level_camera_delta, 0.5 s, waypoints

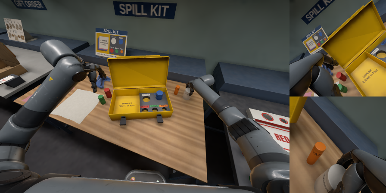R 381 587 591, 1 100 0, 5 0 100, 58, tips 16 7 124, 27 82 125, 6 81 124, -13 41 59. L -245 334 403, 0 100 0, -5 0 -100, 96, tips 17 13 122, 29 -106 123, 6 -107 125, -13 -40 67. Base. Head 3 48. Camera 669, 0 74 67, 100 0 0

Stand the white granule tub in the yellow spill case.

R499459499500500500485t503528496i499486499m500486497r500501498 L500500500t500500500r500500500 B500500500
